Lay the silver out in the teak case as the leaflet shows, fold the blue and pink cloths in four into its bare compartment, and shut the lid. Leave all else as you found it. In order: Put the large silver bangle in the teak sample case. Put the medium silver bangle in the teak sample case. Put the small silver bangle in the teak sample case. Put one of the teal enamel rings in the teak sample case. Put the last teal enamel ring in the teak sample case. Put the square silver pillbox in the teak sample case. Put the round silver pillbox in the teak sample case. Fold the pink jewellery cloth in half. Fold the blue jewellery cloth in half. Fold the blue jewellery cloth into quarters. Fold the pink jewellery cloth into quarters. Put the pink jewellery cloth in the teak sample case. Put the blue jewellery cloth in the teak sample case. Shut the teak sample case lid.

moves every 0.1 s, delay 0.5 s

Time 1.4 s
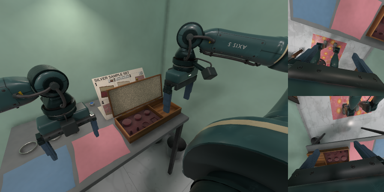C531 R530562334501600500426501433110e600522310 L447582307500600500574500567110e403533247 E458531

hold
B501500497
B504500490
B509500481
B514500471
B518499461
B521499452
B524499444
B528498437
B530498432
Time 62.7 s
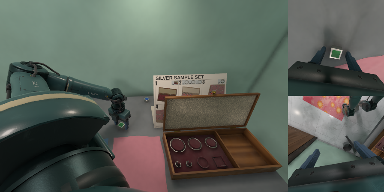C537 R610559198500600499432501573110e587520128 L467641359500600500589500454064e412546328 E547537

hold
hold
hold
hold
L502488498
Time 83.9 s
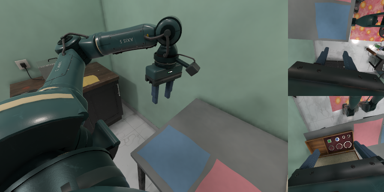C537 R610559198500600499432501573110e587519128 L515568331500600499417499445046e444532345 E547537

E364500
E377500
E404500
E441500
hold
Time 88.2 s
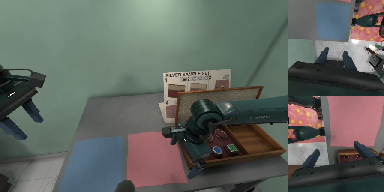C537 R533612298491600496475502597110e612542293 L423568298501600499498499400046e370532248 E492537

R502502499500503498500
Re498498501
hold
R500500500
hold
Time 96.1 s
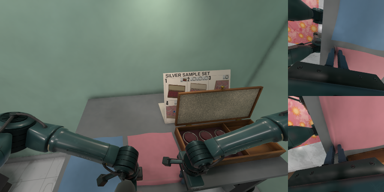C537 R540643294500600503490497599008e607554296 L487644289499600503490497599008e417565293 E492537

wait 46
L500502498
R501500498 L500500498
R501498498e500497501 L499499498
R501498499499500500495e499497501 L499498499499500500495
Re500497501
R500500500
hold
L500500500
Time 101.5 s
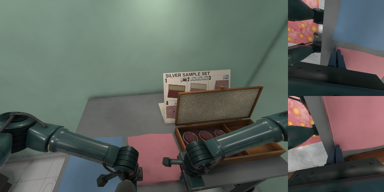C537 R540643293500600503490497599003e607554296 L487644288499600502490498599003e417565293 E492537

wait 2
R500488504 L500489504e498491502
R499476509499500500500 L499476509499500499500e495481503
R499468515499500498500 L499468515499500498500
R499467521499500495500 L498467520499500496500
R499469528500500490500 L498469527500500491500
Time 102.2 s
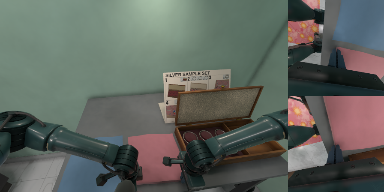C537 R540642293499600502490498599002e607553297 L487642288499600502490498599002e417564293 E492537

R499473535501500486500 L498472533501500487500
R498481540502500484500 L497481539501500485500
R498490543502500483500e461487524 L497490543501499484500
R499500544502500483500 L497500544502499483500
R499507545503500484500 L497507544502500484500
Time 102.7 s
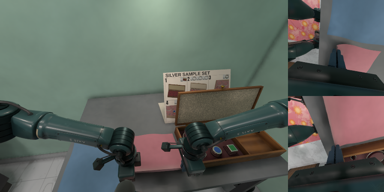C537 R540626302506600501490500599002e605543299 L486627297507600501490500599002e410554293 E492537

R500514539502499488500 L497515539502500488500
R501519533502499493500 L497520533501500493500
R501523527502500496500 L497523527501500496500
R501525523501500496500 L497524522501499498500
R502524517 L498524516
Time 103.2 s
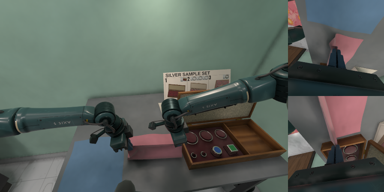C537 R538622324535594503490500600002e586538310 L485622320536593503490501599002e400557286 E492537

R502522511 L498522511500500500500
R502521508 L498520507
R503519506501500500514 L498519505500500500514
R503513503 L498513503
hold
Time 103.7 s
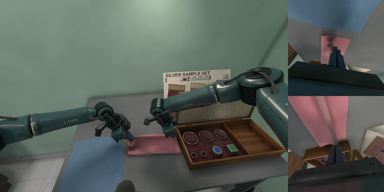C537 R537633338543590504490501600002e575546314 L484633333543590504489500599002e404565286 E492537

L501501499
R500501500500499500500
R500501502 L500501502
R499500504 L500500505
R498500507 L500500507
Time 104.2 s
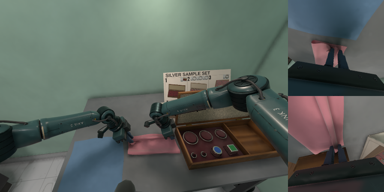C537 R538640341543590504491500600016e573550314 L483640336544590504490500599016e406569286 E492537

R499500510 L499500509
R499500511 L499500511
R499500511 L499500511
R499500510 L499500510
R499500508 L499500508
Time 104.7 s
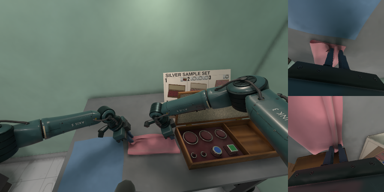C537 R537640342543590504490500599016e572550314 L484641338543590504490501599016e407569287 E492537

L500500504
R500500501
hold
hold
R497487500 L497488500
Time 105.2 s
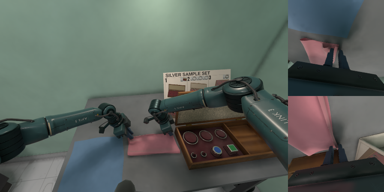C537 R537640348543590504490500599016e570551315 L483641343543590504490501599016e410569288 E492537

R492475500 L492475500500500501500
R479470498500500503500 L479470498500499504500
R465473496499500507519 L465473494499499508519e477473495
R452479495499499510500e483490503 L453479493499500510500
R445486494499499511500 L446486492499500510500
R441493493499499511500 L442494491498499511500
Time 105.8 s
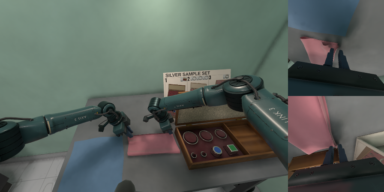C537 R535635348542590504490500599016e570548315 L481635343543590504490500599016e408567288 E492537

R441497493499499511500 L441497491498499511500
R441501494499499511500 L442500491498499511500
R440502494498499511500 L441502491498499511500
R440505494498499511500 L441505491498499511500
R443507494499499511500 L444508492499499511500
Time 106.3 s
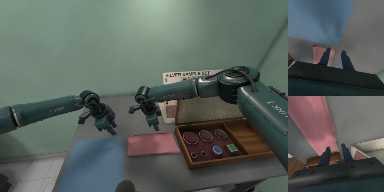C537 R510625345526596503488500599035e560545316 L456625339527596504488500599035e394555282 E492537

R452508494500499510500 L453509493499499510500
R463508496500499508500 L463508494499500508500
R479506498 L479505497
hold
hold
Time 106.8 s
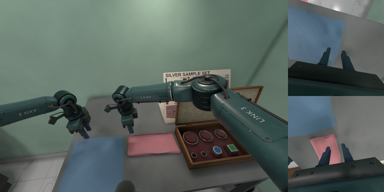C537 R478627341507600500487501599035e542551314 L425627334507600501486500599035e384552272 E492537

L501500500
hold
hold
R499511501499500500500 L498512501499500500500
R497522500498499500500 L497523502498499500500e506507506
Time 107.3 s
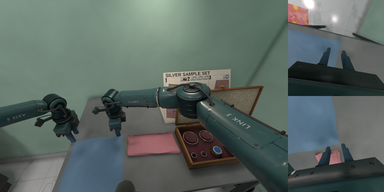C537 R468629340500600500486500599035e535554312 L415629332500600500486500599035e381552270 E492537

R496526500 L497526502e507508507
R497523500 L499522502499500500500
R499520500 L500520500
R500517500 L500518500
R500510500 L499511500
hold
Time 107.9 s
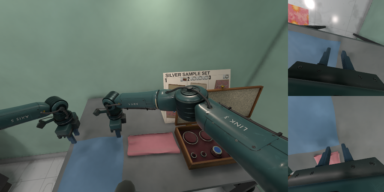C537 R467635340500600498485502599035e532559311 L414636333500600498485502599035e384554272 E492537

hold
R500503500500500499493 L500504500500500500493
R500502500500500499486 L500503500500500500485
hold
hold
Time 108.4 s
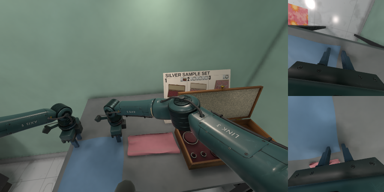C537 R467643341499600498486502599035e530563309 L414643334500600498485502599035e385558274 E492537

R500502502500500500497
hold
hold
R500502502501500500490 L499503502501500500490
R500502502501500500490 L499503502501500500490
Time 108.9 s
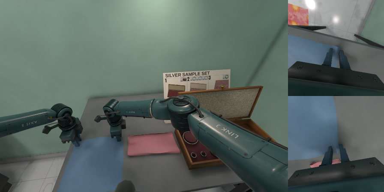C537 R467643340500600498485502599022e529563309 L414643333500600497485503599021e385557274 E492537

hold
R500502502500500500504
hold
hold
R500502501500500500494 L499503502501500500494
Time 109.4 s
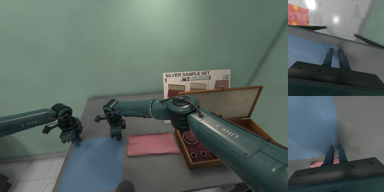C537 R467643340500600498485502599009e529563309 L414643333500600497485503599013e385557274 E492537

R500502501500500500494 L499503502501500500494
R500502501500500500495
hold
hold
hold
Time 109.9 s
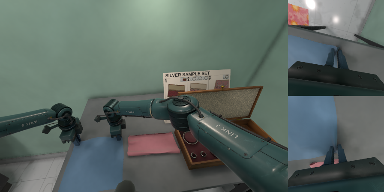C537 R467643340500600498485502599013e529563309 L414643333500600497485503599008e385557273 E492537

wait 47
R501500501 L499501501
R501498501 L499499501
R500498501 L499499501500500500495
hold
hold
hold
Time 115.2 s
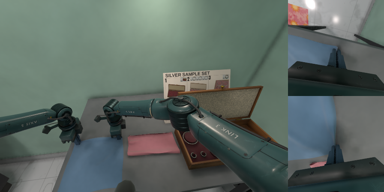C537 R467643340500600497485503599002e529563309 L414643333500600497485503599003e385557273 E492537

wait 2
R501487495501500500500 L501486496501500500500
R502473489 L502472490
R504464482501500501500 L503463482501500500500
R505464474 L504463474501500500500
R506468466 L505468466
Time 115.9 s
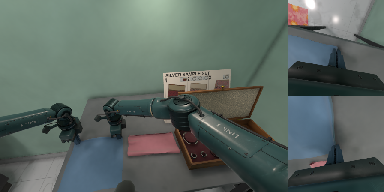C537 R467642340500600498485503599002e530563309 L414643333500600497485502599002e385557273 E492537

R507475458 L505475459
R508487453e513485504 L506487454
R508499451 L507498452e487495472
R508509453 L507509453
R508516458 L506516458
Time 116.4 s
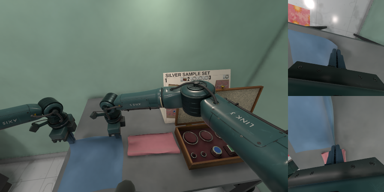C537 R469625329499600500485500599002e540551314 L416625322500600500485500599002e376549262 E492537

R507524464 L505524464
R506527470 L504526471
R504525479 L503525479
R503523486 L502523485
R502522491 L500522490
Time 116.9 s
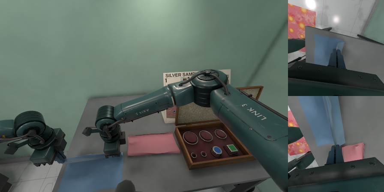C537 R472625305499600501485499599002e544547315 L419625298500600500485500599002e369548248 E492537

R502520493499500500514 L500520493500500500514
R502513496 L500512496
hold
L500501501
L500500500
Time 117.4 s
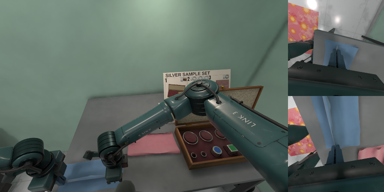C537 R474638294499600500485500599002e541555314 L421638287500600500485500599002e369552244 E492537

R500500498 L501500498
R500500496 L501500496
R501500493 L501500493
R501500490 L501500490
R502500489 L501500489
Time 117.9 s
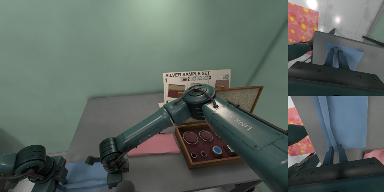C537 R475641293499600500485500599016e541557313 L421642286500600500485500599016e369553244 E492537

R502500489 L501500489
R502500490 L502500490
R501500492 L501500492
L500500496
hold
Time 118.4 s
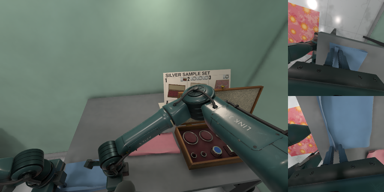C537 R475641289499600500485500599016e541557313 L422641282500600500485500599016e368553242 E492537

R500500500
hold
R500498500 L500498500
R500488500 L500489500
R500478501500501500500 L500480500500501500500
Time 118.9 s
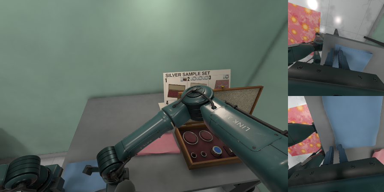C537 R476641286499600500485500599016e540558313 L422641279500600500485500599016e368553240 E492537

R501477504500506499500 L500481501500504500500
R501482507500511499500 L500487502500508500500
R501487512500515500500 L499492503500513500500
R501490515500518500523 L499495503500517500523
R502492516500519500500 L499496504500518500500e501496504
R502493517500518500500 L498497504500518500500
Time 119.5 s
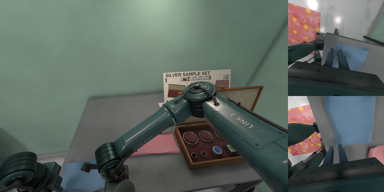C537 R476634286500600500489500599016e541554314 L422635279500600500488500599016e367551238 E492537

R502495518500518500500 L498497505500518500500
R502496518500518500500 L498498504500518500500
R502497518500518500500 L499498505500518500500
R503498518500518500500 L499498505500518500500
R502498518501518500500 L498498505500518500500
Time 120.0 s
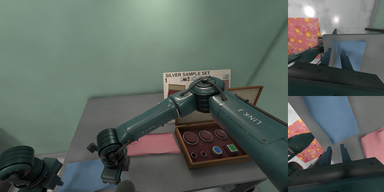C537 R477628294500600500520500598037e546551315 L422632281500600500517500598039e367549238 E492537

R502498518501518500500 L498498505500518500500
R502499519500518500500 L498498505500518500500
R503500519500518500500 L499498505500518500500
R503500518500518500500 L499498505500517500500
R502500518500518500500 L498498505500517500500
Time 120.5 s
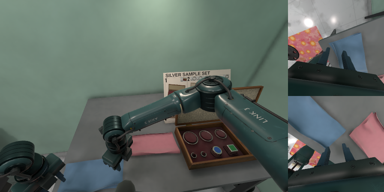C537 R478627303500600500552500585039e549551316 L421631283500600500549500587039e367549239 E492537

R502501519500518500500 L498499505500518500500
R502501519500518500500 L498499506500518500500e501496505
R502501518501518500500 L498499506501518500500
R503502518501518500500 L498499505501518500500
R503503518500518500500 L498500504500518500500
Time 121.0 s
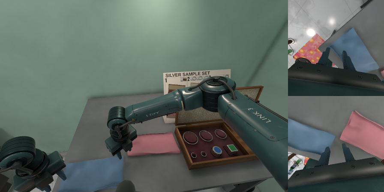C537 R480626314500600500578500563039e552552316 L420630286500600500575500566039e367548240 E492537

R502503518500518500500 L499500505500518500500
R502504518501518500500 L499500506500518500500
R502504516501517500500 L498500505500517500500
R501503510500510500500 L499500503500510500500
hold
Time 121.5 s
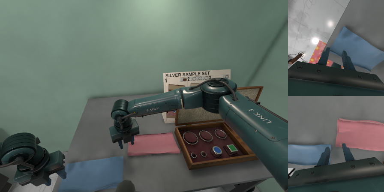C537 R481628323500600500594500533039e553553316 L419629289500600500593500537039e368548242 E492537

hold
L500500500500500500500
hold
hold
R502511498 L499511504500500499500
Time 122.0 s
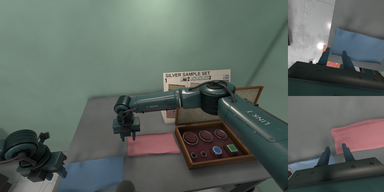C537 R482629330500600500599500511039e553554315 L418630291500600500599500515039e368547243 E492537

R503523496500501499500 L498522507500500498500
R503526496500501498500 L498525506500500498500
R502523497 L499523504
R501520499 L500520502500500499500
R501518499 L500518501e503502509
R500510500 L500511500e502500506
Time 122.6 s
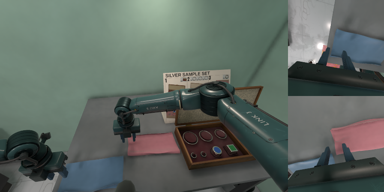C537 R482634329501600500599499511039e552557315 L418634292501600500599499515039e369549245 E492537

R500504500 Le501501502
hold
hold
R501504500500500500495 L501503500500500500496
R502503500500500500491 L502503501500500500491
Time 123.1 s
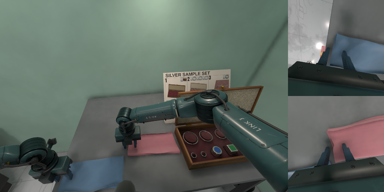C537 R483643329502600500599498510040e550562314 L418643294502600500599498515039e370551249 E492537

R503503500 L502503501
R502503500500500501495 L501503500499500500494
R503503500 L502503500
R502503500500500501493 L501503500500500501496
R503503500 L502503500
